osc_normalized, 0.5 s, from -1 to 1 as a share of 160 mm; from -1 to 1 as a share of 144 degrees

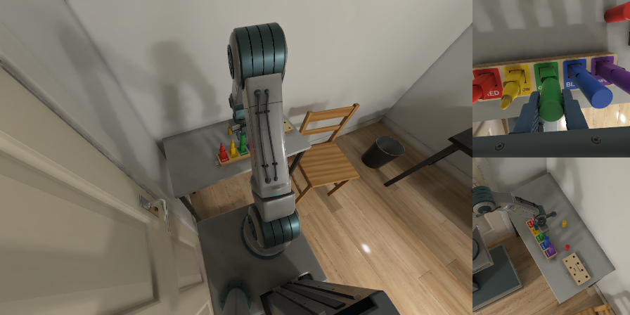R 518 -87 145, 0 -9 -100, 7 -99 9, 27. Base. Head -19 55. Camera -9 127 775, 54 -18 -82, -32 -95 0

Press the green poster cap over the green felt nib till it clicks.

[0.002, 0.000, -0.013, 0.022, 0.000, 0.000, 0.98, 0.000, 0.000, 0.000, 0.000, 0.000]
